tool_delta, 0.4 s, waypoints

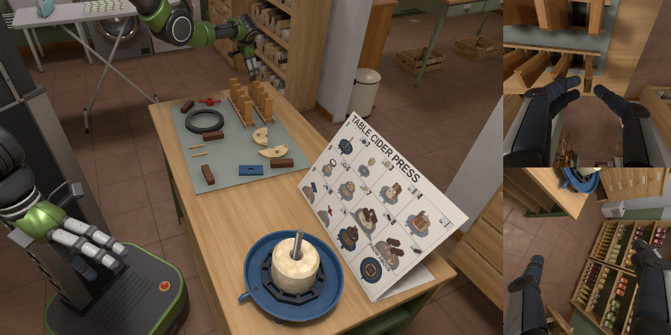R -248 486 294, 72 64 -28, 59 -77 -23, 126, tips 0 -75 146, 12 74 147, -12 74 147. L 5 642 1326, 19 98 7, -33 0 95, 19, tips 0 18 145, 12 -18 147, -12 -18 147. Base. Camera 773, 0 67 74, 100 -1 0

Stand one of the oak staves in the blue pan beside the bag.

R500500500t500500500i500500500m500500500 L504501516500500500501t500500500i500500500m500500500 B500500500
